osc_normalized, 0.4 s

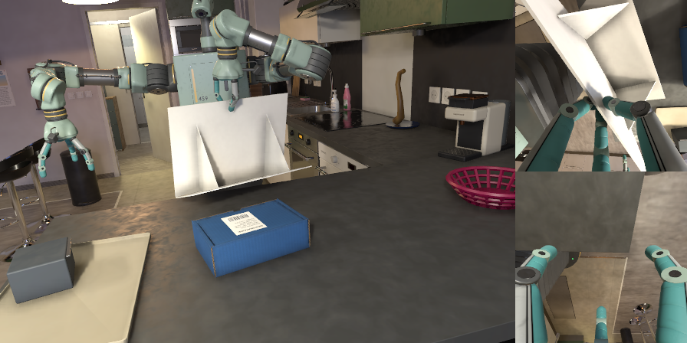R 409 -455 179, -8 -2 -100, -32 -95 4, 139, tips 0 -78 146, 67 39 147, -67 39 147. L 363 61 310, -16 -7 -99, 88 44 -17, 0, tips 0 10 145, 5 -3 146, -5 -3 146. Base. Camera 1532 100 451, -95 3 -30, 5 99 -9

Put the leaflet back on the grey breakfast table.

[0.000, 0.000, 0.000, 0.000, 0.000, 0.000, -0.97, 0.000, 0.000, 0.000, 0.000, 0.000, 0.000, 0.000, 0.000, 0.000, -0.034, -0.471, -0.028, 0.006, 0.008, -0.281, 0.65, 0.000, 0.000, 0.000, 0.000, 0.000, 0.000, 0.000, 0.000, 0.000, 0.000, 0.000, 0.000]
